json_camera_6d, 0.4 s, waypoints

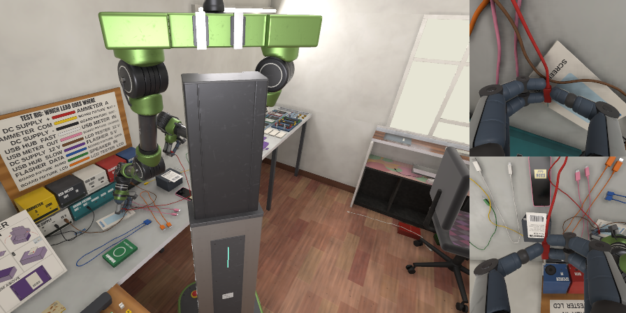R -338 -13 1370, -14 82 55, -44 45 -78, 5, tips 0 -15 128, 12 7 131, -12 7 131. L -592 293 1362, -7 83 55, -18 53 -83, 5, tips 0 11 126, 12 -11 129, -12 -10 130. Base. Camera 1757, 2 -86 -50
{"right": {"position": [-0.338, -0.013, 1.370], "rotation": [0.889, 0.351, -0.295, -0.436, 0.448, -0.781], "gripper": 0.005, "thumb": [0.000, -0.015, 0.128], "index": [0.012, 0.007, 0.131], "middle": [-0.012, 0.007, 0.131]}, "left": {"position": [-0.592, 0.293, 1.362], "rotation": [0.981, 0.159, -0.108, -0.177, 0.531, -0.829], "gripper": 0.005, "thumb": [0.000, 0.011, 0.126], "index": [0.012, -0.011, 0.129], "middle": [-0.012, -0.010, 0.130]}, "base": [0.000, 0.000, 0.000]}

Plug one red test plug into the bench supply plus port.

{"right": {"position": [-0.272, -0.021, 1.375], "rotation": [0.767, 0.490, -0.414, -0.611, 0.363, -0.704], "gripper": 0.000, "thumb": [0.000, -0.010, 0.126], "index": [0.012, 0.003, 0.128], "middle": [-0.012, 0.002, 0.128]}, "left": {"position": [-0.591, 0.282, 1.355], "rotation": [0.981, 0.159, -0.108, -0.177, 0.531, -0.829], "gripper": 0.000, "thumb": [0.000, 0.007, 0.125], "index": [0.012, -0.006, 0.128], "middle": [-0.012, -0.005, 0.128]}, "base": [0.000, 0.000, 0.000]}
